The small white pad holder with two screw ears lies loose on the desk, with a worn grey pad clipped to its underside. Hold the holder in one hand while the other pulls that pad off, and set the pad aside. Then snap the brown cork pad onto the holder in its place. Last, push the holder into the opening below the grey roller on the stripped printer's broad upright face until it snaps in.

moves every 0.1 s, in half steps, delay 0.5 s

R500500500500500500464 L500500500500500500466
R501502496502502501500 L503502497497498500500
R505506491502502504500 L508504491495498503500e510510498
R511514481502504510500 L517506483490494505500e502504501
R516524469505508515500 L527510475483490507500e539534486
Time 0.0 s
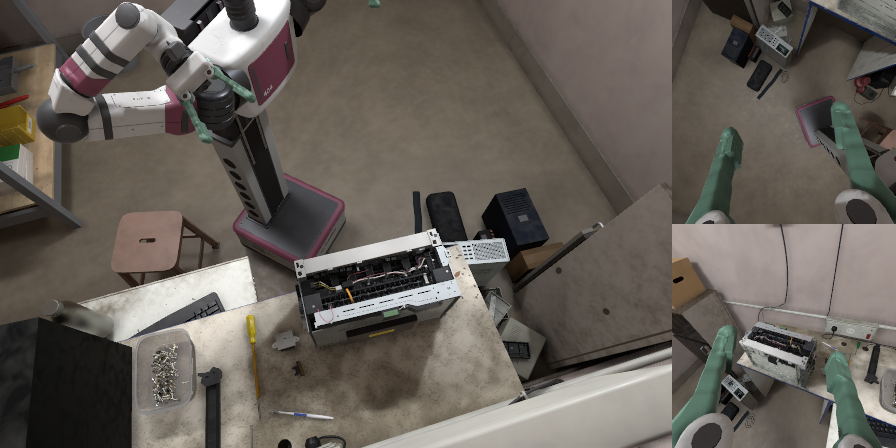C565 R442655376565535433424537446100e363652376 L522678493523593473442490419100e506657559

R517532462508510518500 L533512462480488511500e581572461
R521538457509512521500 L538514453478488513500e577572453
R522542453509512521500 L539516449480486514500
R515544452509512521500 L534516448480484514500
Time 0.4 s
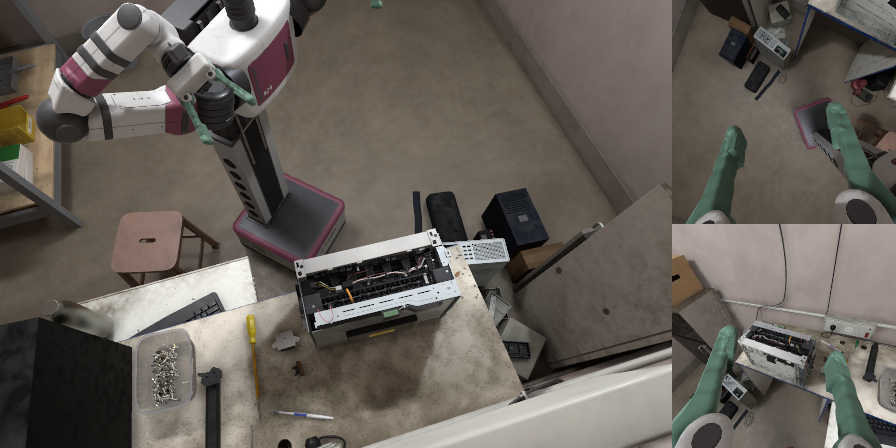C565 R443656374564537432423535447095e363652375 L524679491522593470444487418087e507658558

R509546453509512521500 L531512445480484514500
R508548454507512519500 L531510445483484514500
R509548453506512518500 L533510444483482514500
R509550453506510518500 L534512442484482515500
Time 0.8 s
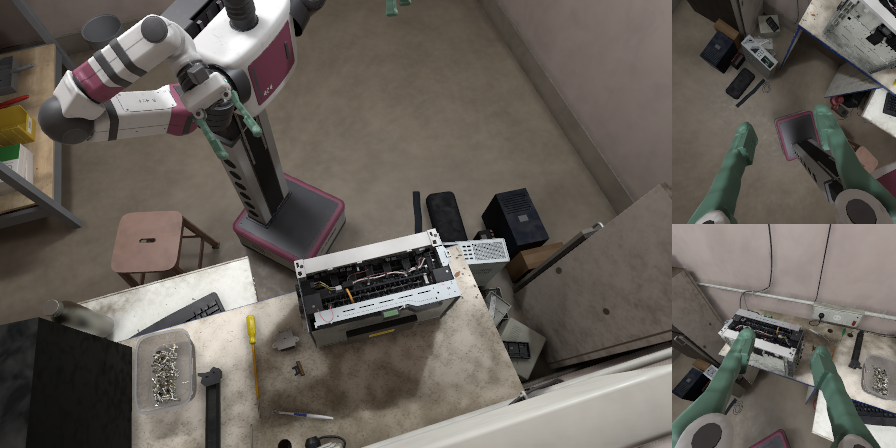C565 R446662367554548430416528454065e369646371 L530681484518590460452472417066e520670552

R508552454506510518500 L535510438484482515500
R508556451505508515500 L535510435484482515500
R503558450505508515500e530530460 L533508434484480515500
R502560449505508515500e522522474 L533508428486480517500
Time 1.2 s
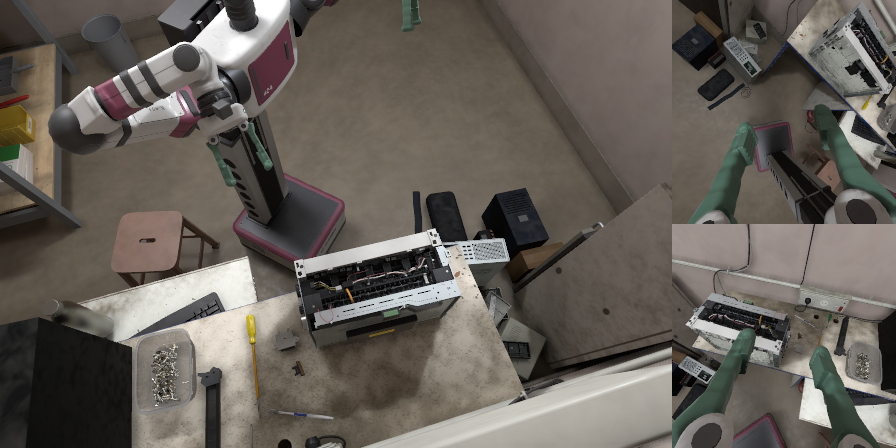C565 R450674355537561430408516465064e378644364 L538684471513584447468453417066e531682540

R498564448504508514500e515512486 L534508427486480517500
R498566448505508512500e512510489 L536508425484478518500
R492570445507508514500e510518485 L534508421484476518500
R486574443507508514500e510514488 L535508417484476518500
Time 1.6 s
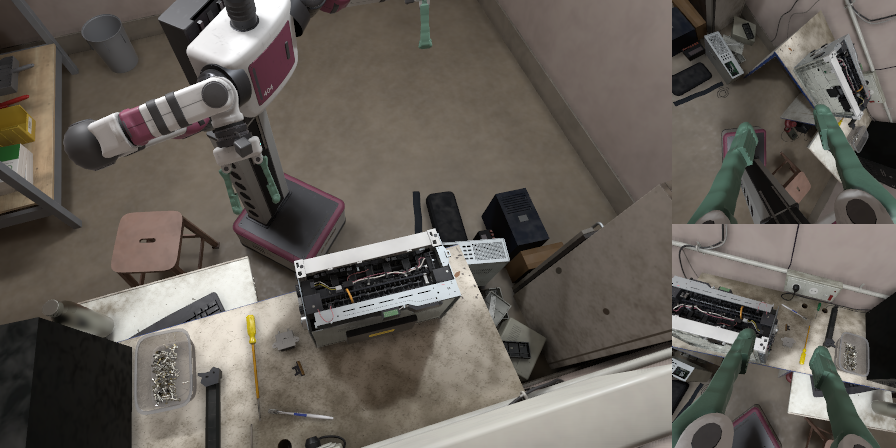C565 R452686345524568431404505472064e385647357 L546687457510579439487441421066e537691526

R478584436506508511500e506520490 L537508408483474520500
R475590434506506511500 L538510404485472521500
R474596435506504508500 L538510401486472522500
R477602438507502504500 L538512398486470522500
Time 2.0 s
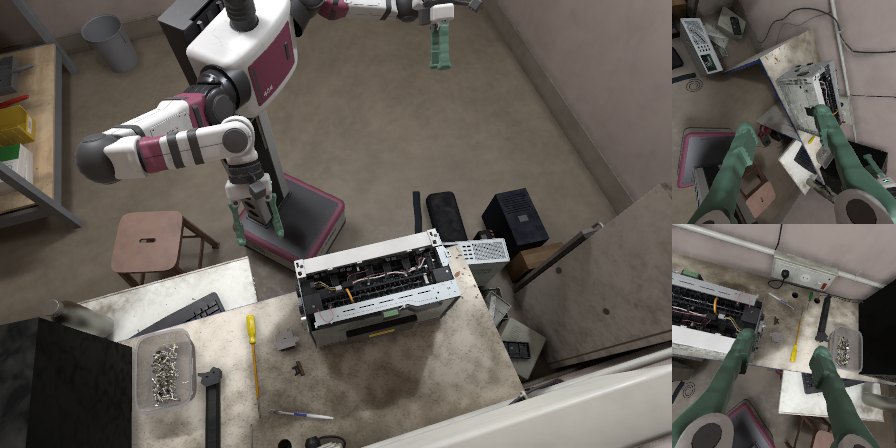C565 R451701333511573432403495478064e389650352 L554689440509573433509432427066e539697510

R487608444508498499500 L536510399485470521500
R498612453508494494500 L535510404486468519500
R509608465506492490500 L533510412486470517500
R517600477505490488500 L527508423488474514500
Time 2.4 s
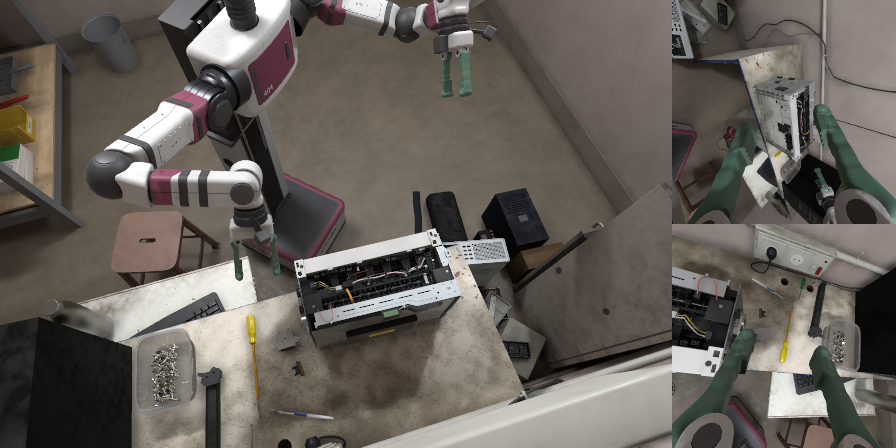C565 R446720319501577436402487483064e390658348 L562691419511567427534428439066e539701494

R520580489503492490500 L521508442491478511500
R518554497502494491500 L513504464492484506500
R513528500 L509500484
L505498497
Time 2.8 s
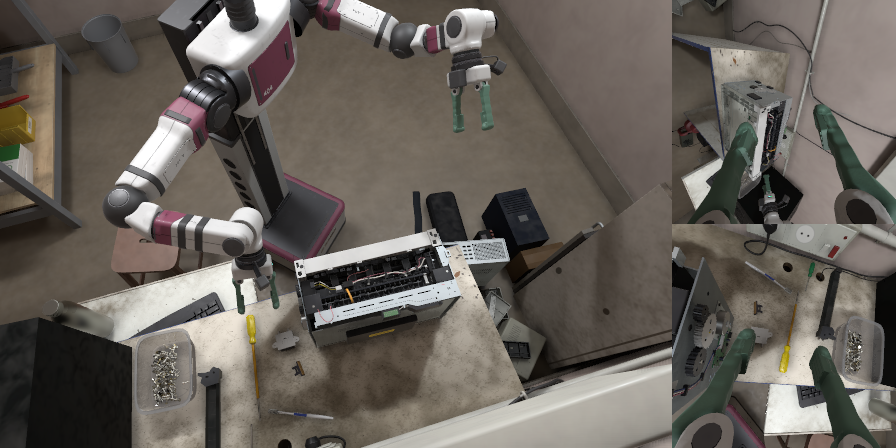C565 R444745307503581441402490481064e385682345 L569694397517563424558431456066e536699478

R503500503498498499500
L500500503500498500500
hold
hold
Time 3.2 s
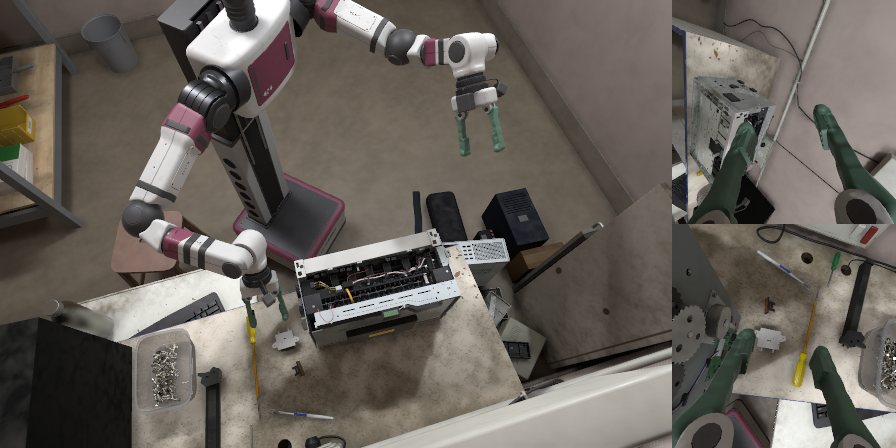C565 R447761305511582444403497475064e384702348 L573696385522560423568434468066e532697469

hold
R500502500 L500504500
R500514500e500514500 L500514500e500516500
R500530500e500528500 L500528500e500532500
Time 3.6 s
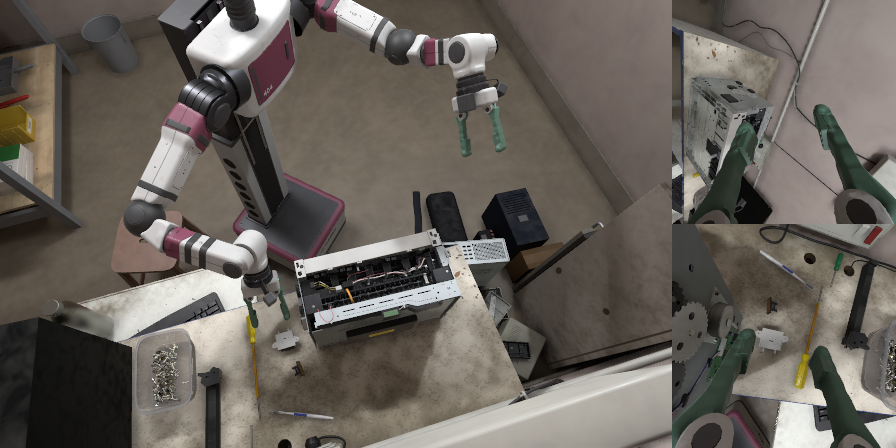C565 R448761305512582444403497475064e384704349 L573696385523559423568434469066e532696468

R500542500e500540500 L500542500e502542501
R500550500e500550503 L502550501e499548502
R500550500e500550503 L502550501e499548502
R500544500e502546501 L500544500e500544500
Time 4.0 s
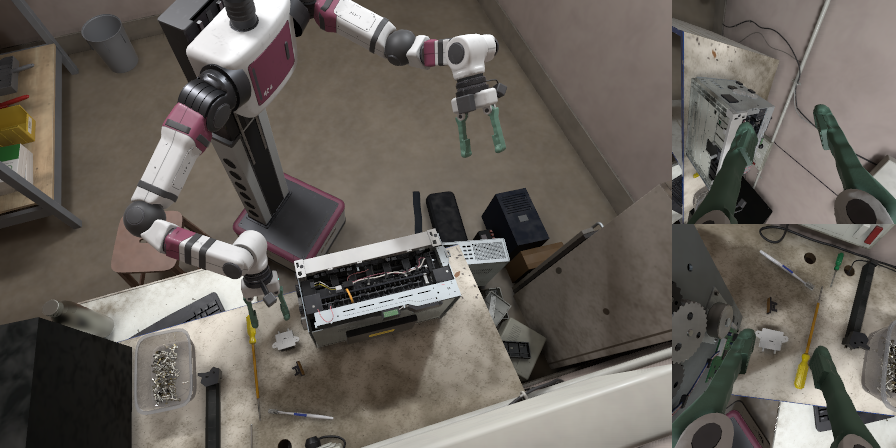C565 R448762305512582444403497475064e384704349 L573697385523559423568433469066e532697468

R500540500e500540500 L500540500e500542500
R499540502e500540500 L500540500e500542500
R499540502e500540500 L500540500e500542500
R500542500e500542500 L500542500e500542500
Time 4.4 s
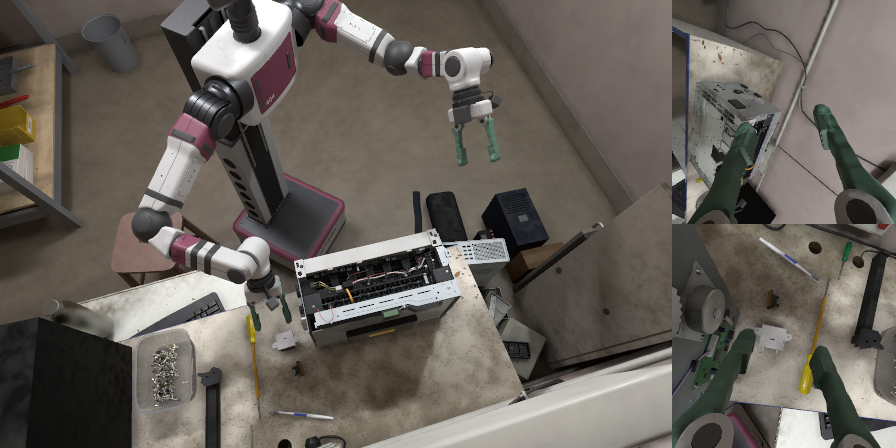C565 R448771305512582444403497475064e384713349 L573706385523559423568434469066e532706469

R500542500e500542500 L500542500e500542500
R500536500e501538498 L499536502e500540500
R500526500e501526496 L499526502e503532500
R502514501 L500512500
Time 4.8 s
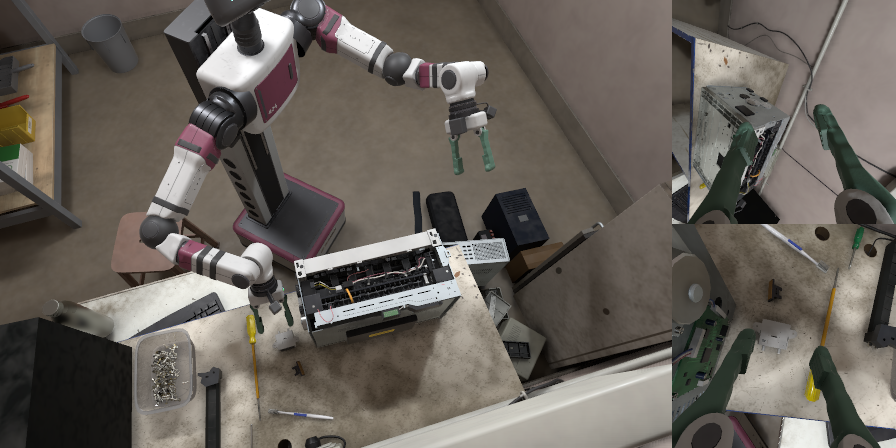C565 R448782305512582444403497475064e384723349 L573716385523559423568433469066e532715468

hold
hold
hold
hold
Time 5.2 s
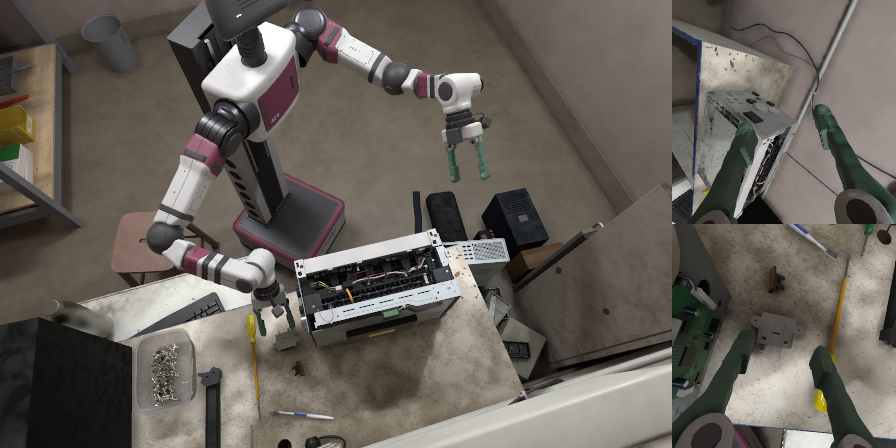C565 R448790305512582444403497475064e384732349 L573724385523559423568434469066e532725468

R505512491501498498500
R512524484503496497500
R514526483503496497500
R513522485503496497500
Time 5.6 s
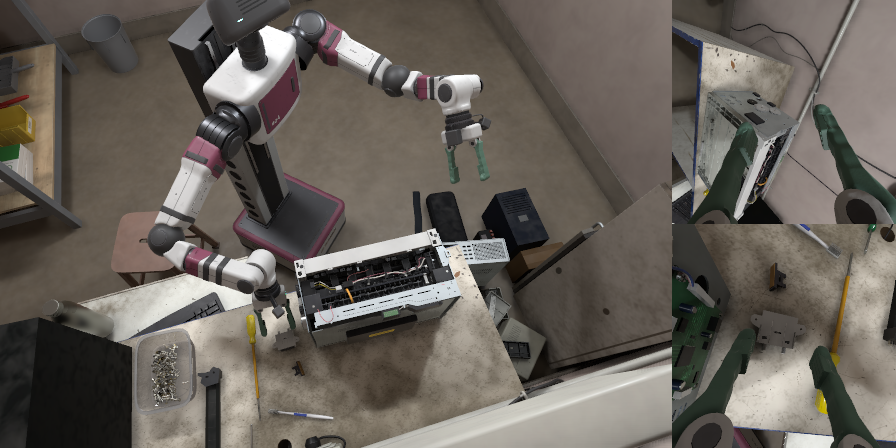C565 R448791305512582444403497475064e384733349 L573726385523559423568433469066e532726468

R508518488
R505514491
R502508494
hold
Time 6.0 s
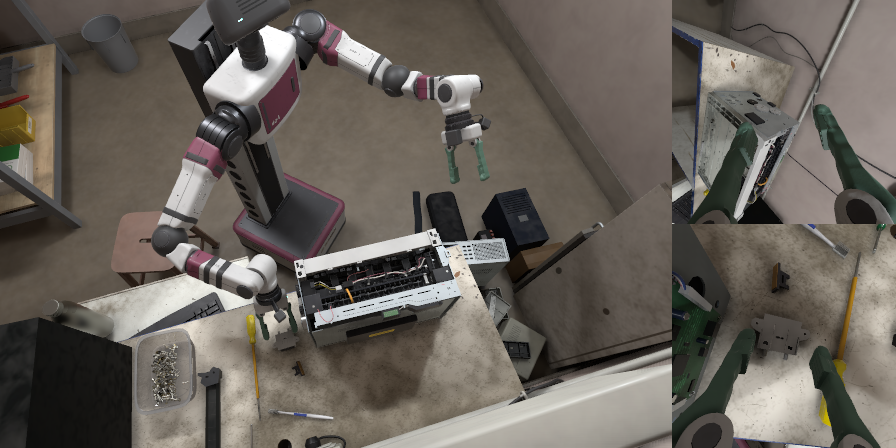C565 R449794303514582445404498473064e385736349 L573726385523559423568433469066e532726468

hold
hold
R499500502500500500474
hold
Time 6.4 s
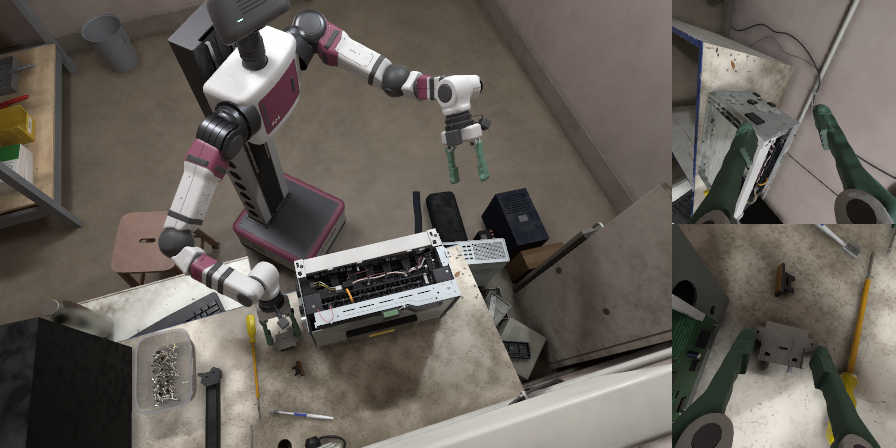C565 R451798300516583446404500471064e387741350 L573726385523559423568433469066e532726468

hold
hold
hold
hold
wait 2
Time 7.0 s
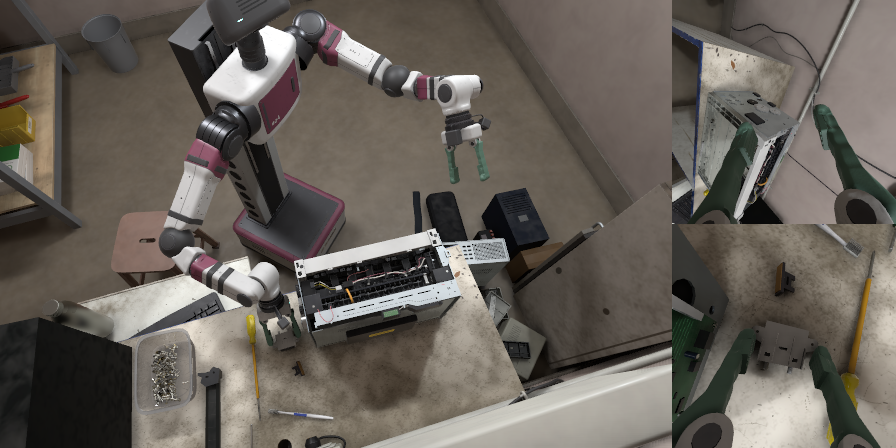C565 R451799300516583446404500471062e387741350 L573726385523559423568433469066e532726468

hold
hold
R500496500
R500488503
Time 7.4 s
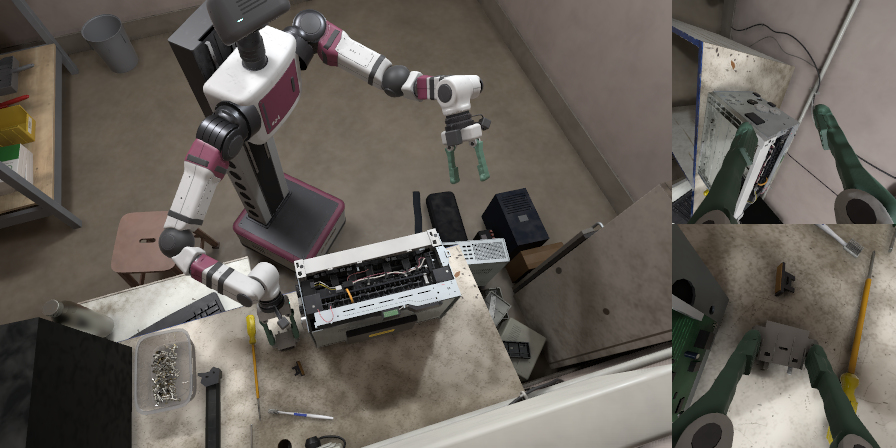C565 R451798300516583446404500471053e387741350 L573726385523559423568433469066e532726468

R499476507
R495464512
R493452499501504498500 L500500503
R490444478503510497500
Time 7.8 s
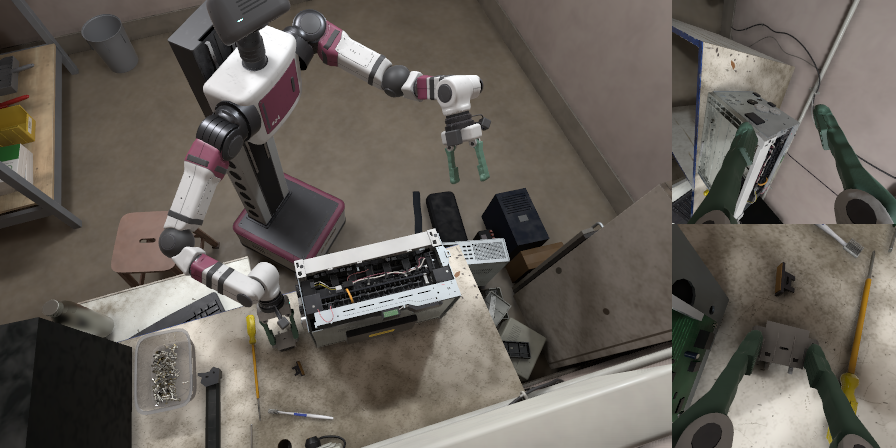C565 R451798300516583446404500471049e387741350 L573726385523559423568433469066e532726468

R492436451505516494500
R493426425508522488500
R499416415506524481500
R511406420504522474500
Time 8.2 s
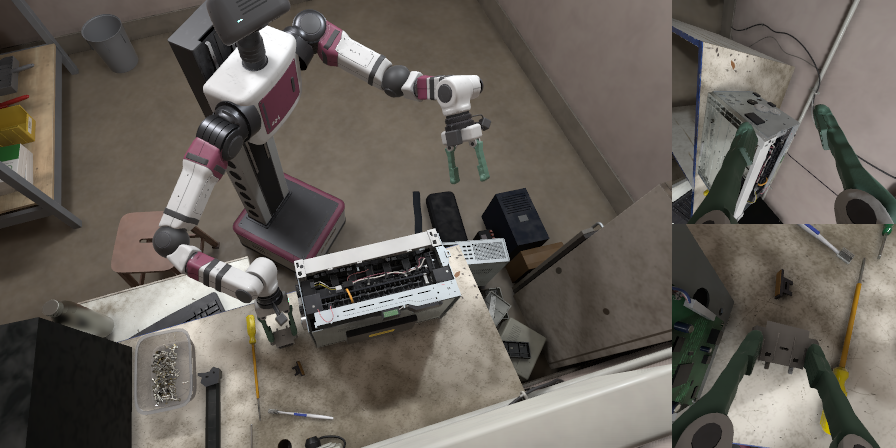C565 R451792301516583446404500472049e386736349 L573726385523559423568433469066e532726468

R526400433502518470500
R541396446501514469500
R560400462502510467500
R576408479504506464500
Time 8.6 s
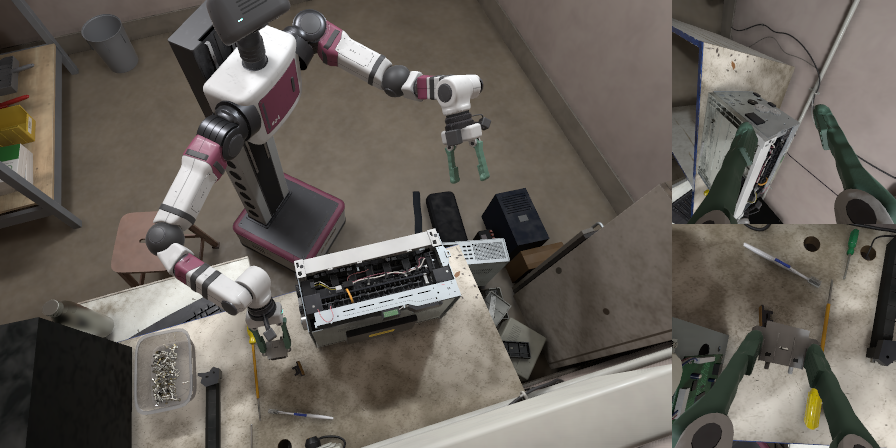C565 R449777289515584448401508486049e387725345 L573726385523559423568433469066e532726468

R592416497506502466500
R602426514506498468500 L500500500
R606434528508496472500
R608442540508494475500
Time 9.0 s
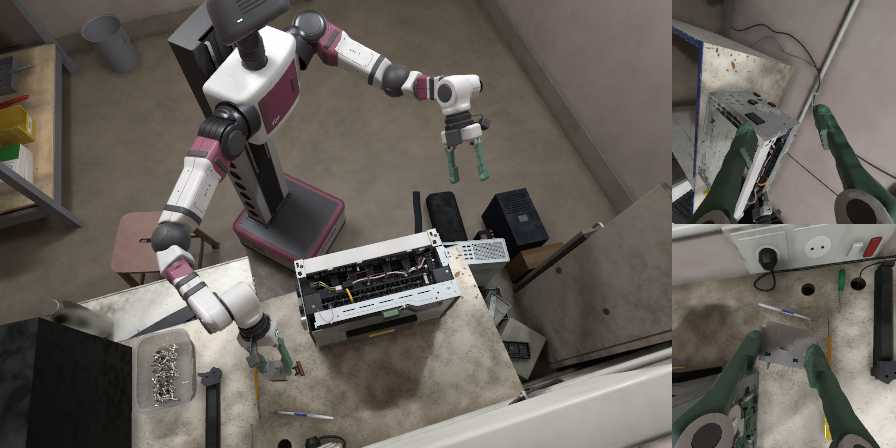C565 R456754275527581448405531499049e394718341 L573726385523559423568433469066e532726468

R609448549511492478500
R605454556513492479500
R604462563513494482500
R602466569513494485500
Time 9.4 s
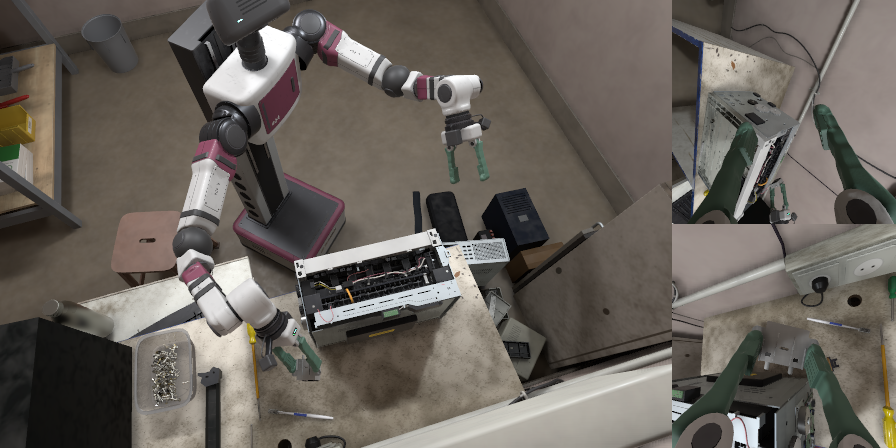C565 R473739275544576452414551502049e408718338 L573726385523559423568433469066e532726468

R598470574515494486500
R595474579516492487500
R594478584516492487500
R590482588516494490500
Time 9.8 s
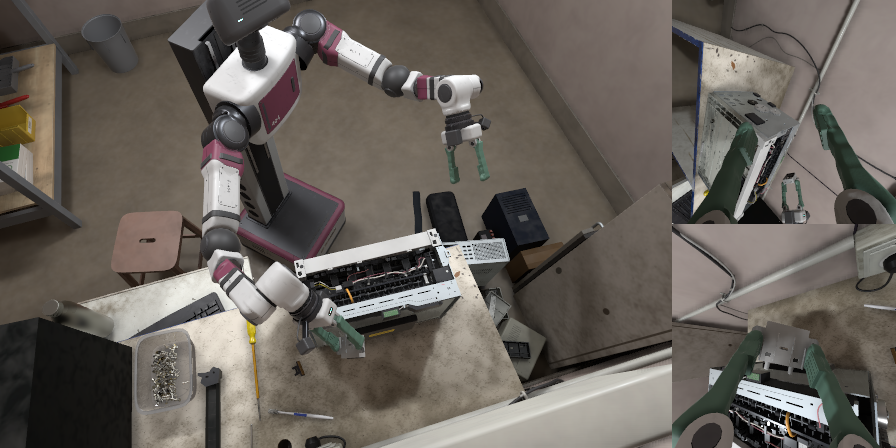C565 R497727285559571461424565503049e424718337 L573726385523559423568433469066e532726468

R588486591517494493500
R584490593517492493500
R580496598517492493500
R575502599517494496500
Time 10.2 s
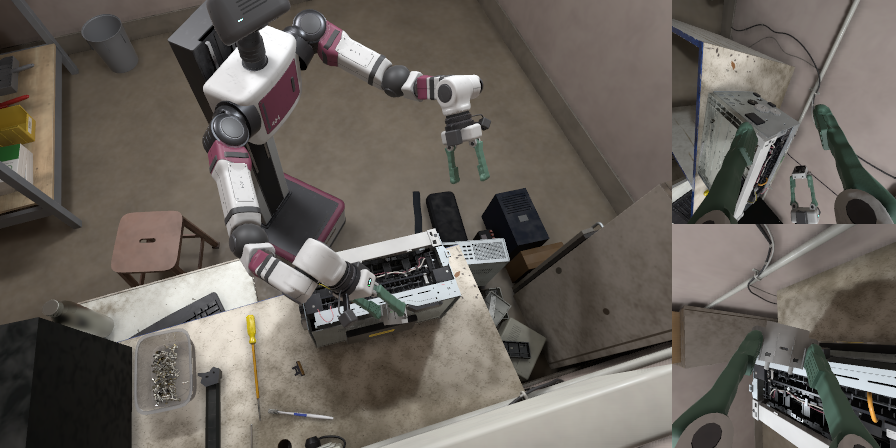C565 R522720303569568473432573508049e440718340 L573726385523559423568433469066e532726468

R574508601517494499500
R571514601517494499500
R567522603518496500500
R562530606520496501500
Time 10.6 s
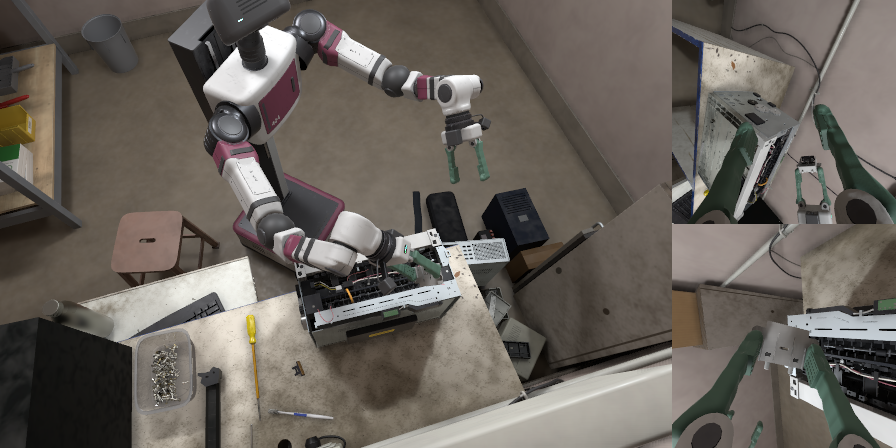C565 R542717324573566485435575514049e455718347 L573726385523559423568433469066e532726468

R556534601517496502500
R547536593515498505500
R534532574512498505500
R522522551509498502500
